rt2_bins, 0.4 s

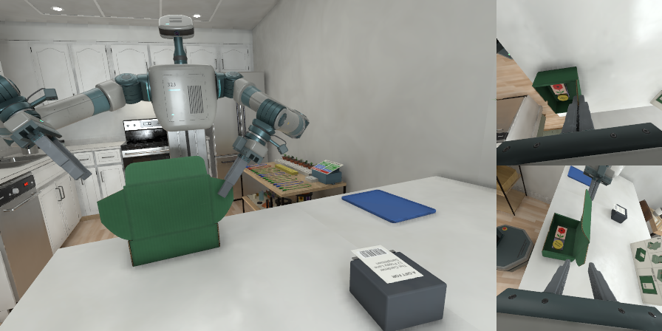R 652 -327 1192, 21 58 -79, 97 -1 25, 45. L 688 18 1099, -1 -61 -79, 100 0 -2, 2. Base. Camera 1368 -119 1325, -93 30 -22, 32 95 -6

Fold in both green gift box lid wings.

0 147 152 93 134 156 132 165 128 128 128 128 128 128 255 128 128 128
